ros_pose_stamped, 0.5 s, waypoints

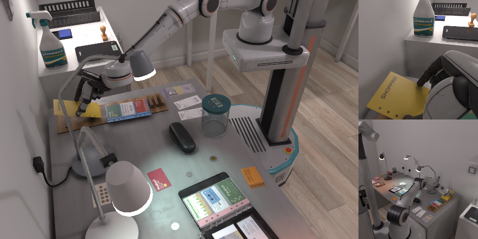R 876 268 75, 57 9 -81, 17 -99 2, 48, tips 22 20 176, 22 115 178, 9 63 96, -14 59 85, -31 57 77. Base. Camera 618 1254 809, -11 -74 -66, -99 16 -1
pose: {position: {x: 0.8761, y: 0.2683, z: 0.0747}, orientation: {x: -0.949, y: -0.083, z: -0.304, w: 0.018}}
gripper: {position: 0.0477}
thumb: {thumb_x: 0.0219, thumb_y: 0.0197, thumb_z: 0.1763}
index: {index_x: 0.0215, index_y: 0.1149, index_z: 0.1782}
middle: {middle_x: 0.0087, middle_y: 0.0625, middle_z: 0.0957}
ring: {ring_x: -0.0143, ring_y: 0.0587, ring_z: 0.0849}
little: {little_x: -0.0307, little_y: 0.0574, little_z: 0.0770}
base: {forward: 0.0000, left: 0.0000, turn_left: 0.000}

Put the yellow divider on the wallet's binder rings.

pose: {position: {x: 0.8761, y: 0.2683, z: 0.0808}, orientation: {x: -0.949, y: -0.082, z: -0.304, w: 0.018}}
gripper: {position: 0.0333}
thumb: {thumb_x: 0.0218, thumb_y: 0.0236, thumb_z: 0.1760}
index: {index_x: 0.0220, index_y: 0.1111, index_z: 0.1782}
middle: {middle_x: 0.0087, middle_y: 0.0625, middle_z: 0.0961}
ring: {ring_x: -0.0142, ring_y: 0.0586, ring_z: 0.0857}
little: {little_x: -0.0302, little_y: 0.0574, little_z: 0.0775}
base: {forward: -0.0001, left: 0.0000, turn_left: 0.000}
